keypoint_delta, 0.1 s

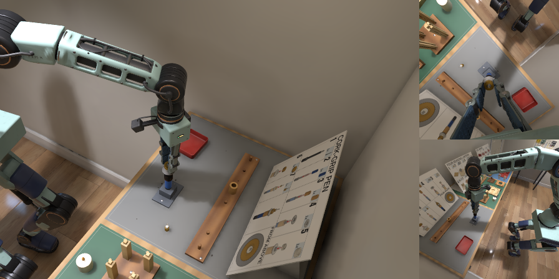R -27 806 636, 1 100 0, -57 0 82, 24. Base. Camera 963, 8 74 67, 99 -11 0

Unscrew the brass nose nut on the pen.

R500499500504500522496500478 B500500500
